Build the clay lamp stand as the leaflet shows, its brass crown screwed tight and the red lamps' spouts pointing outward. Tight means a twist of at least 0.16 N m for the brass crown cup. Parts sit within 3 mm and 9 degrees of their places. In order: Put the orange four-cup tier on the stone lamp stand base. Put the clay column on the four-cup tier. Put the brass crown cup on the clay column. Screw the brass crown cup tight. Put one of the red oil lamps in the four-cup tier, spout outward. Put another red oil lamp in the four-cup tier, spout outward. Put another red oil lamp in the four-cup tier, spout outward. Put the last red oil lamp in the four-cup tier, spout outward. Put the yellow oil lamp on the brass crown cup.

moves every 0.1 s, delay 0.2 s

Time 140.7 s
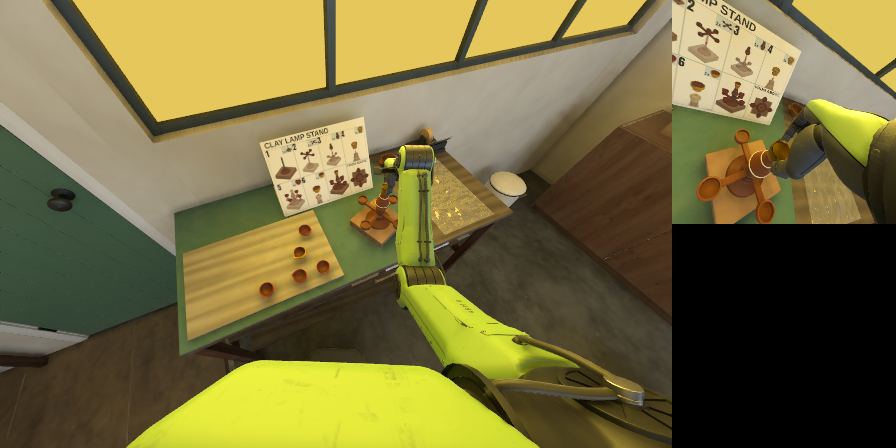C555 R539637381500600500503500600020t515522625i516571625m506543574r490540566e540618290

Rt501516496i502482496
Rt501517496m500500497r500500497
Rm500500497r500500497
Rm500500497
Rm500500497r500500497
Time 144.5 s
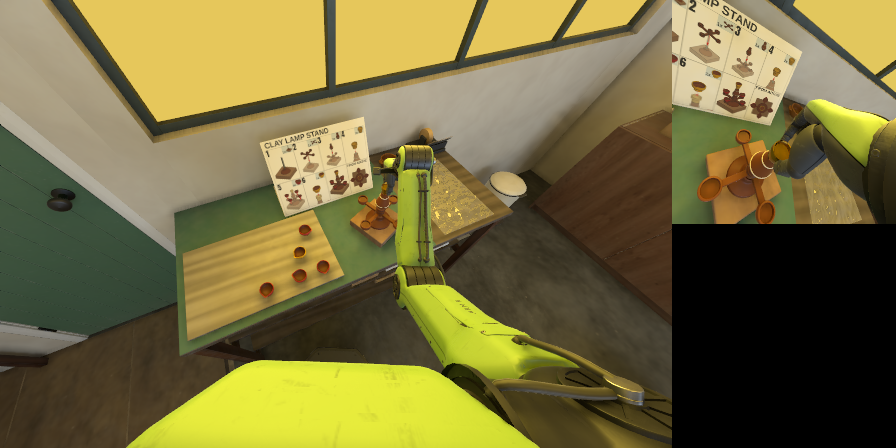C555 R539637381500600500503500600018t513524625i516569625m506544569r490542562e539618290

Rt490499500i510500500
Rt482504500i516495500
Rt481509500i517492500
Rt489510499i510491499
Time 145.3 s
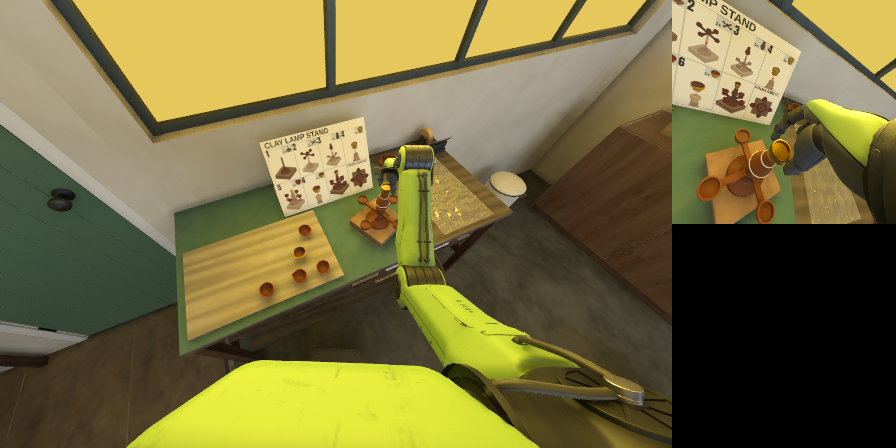C555 R539637381500600500503500600008t497531624i534563625m506544569r490542562e540618290

Rt515510499i491487495
Rt516511498
Rt516511497i490486494
Rt517513496i490486494
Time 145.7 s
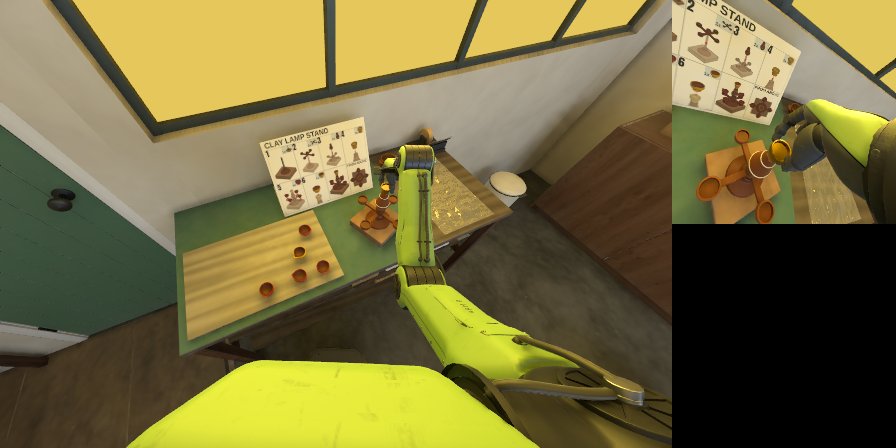C555 R539637381500600500503500600007t500532625i532563626m506544569r490542562e540618290

Rt518514495i491485494
Rt518516495i492484494
Rt518518495
Rt516518495
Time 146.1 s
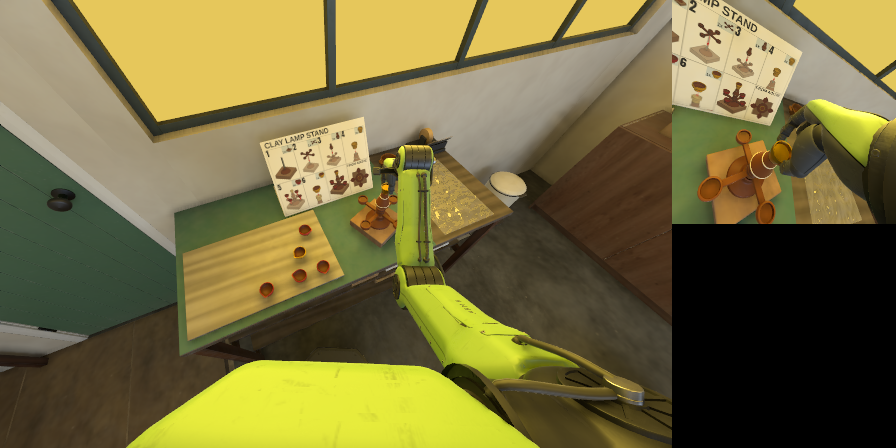C555 R539637381500600500503500600013t504527624i521567626m506544569r490542562e539618290

Rt510513497i499486496
Rt509501500i499497499
Rt509492501i499506500
Ri499506500
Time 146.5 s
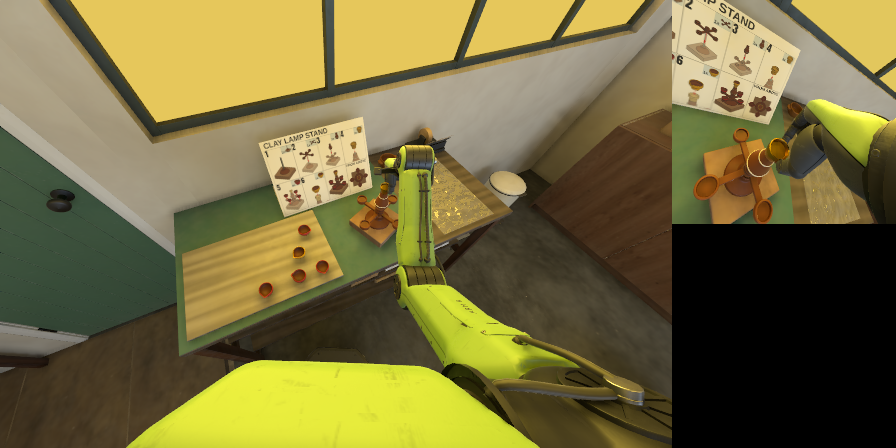C555 R539637381500600500503500600013t509528624i515568625m506544569r490542562e539618290

Rt505496500
Rt500498500i501501500
Rt498499500
Rt500501500i499500500
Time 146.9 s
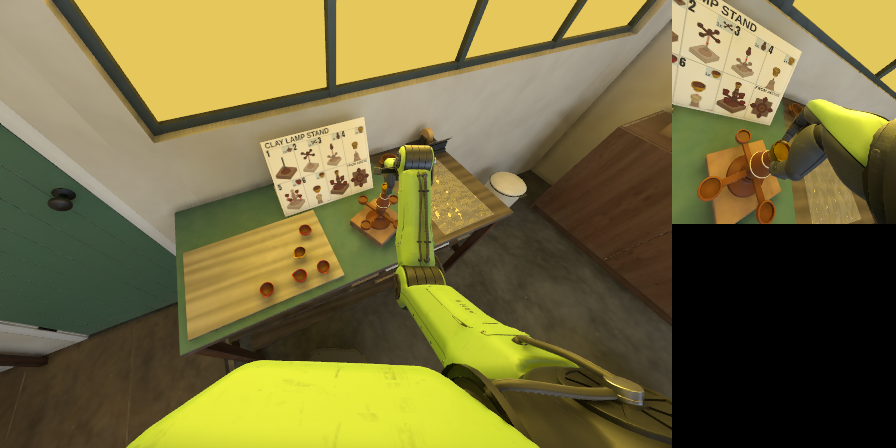C555 R539637381500600500503500600024t517520624i514574625m506544569r490542562e540618290

Rt499500500i499500500m500500502r500500501
Rt499500500i500500501m500499505r500499504
Ri501500500m500499504
Rt499493500i501506500m500500502
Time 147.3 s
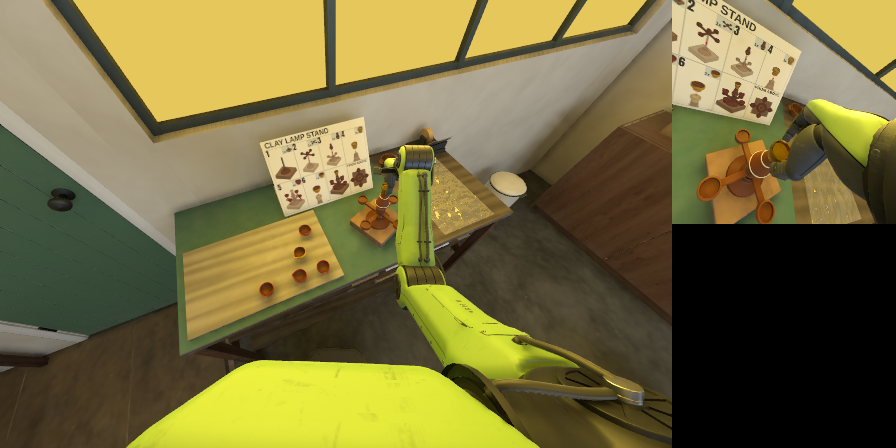C555 R539637381500600500503500600024t516520624i514574625m506544570r490542563e540618290

Rt499489500i500510500m500501501
hold
Ri500505500
hold
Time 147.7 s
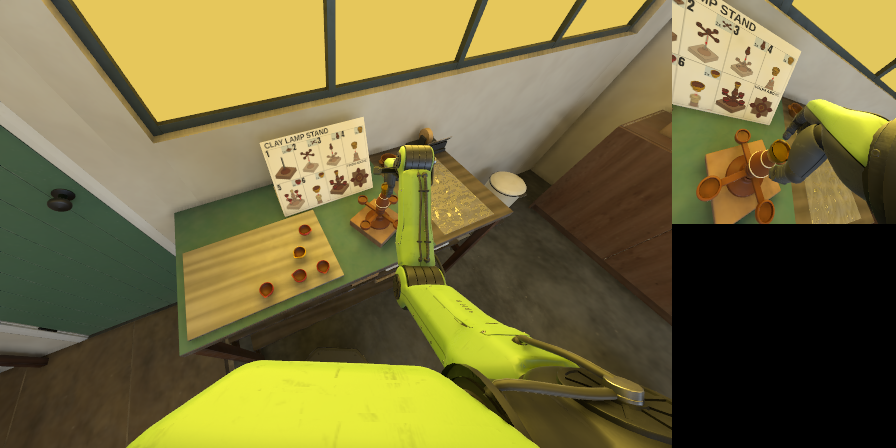C555 R539637381500600500503500600035t515513625i515582626m506544574r490541566e540618290

hold
R500497500
R500490500
R500478500
R500465499
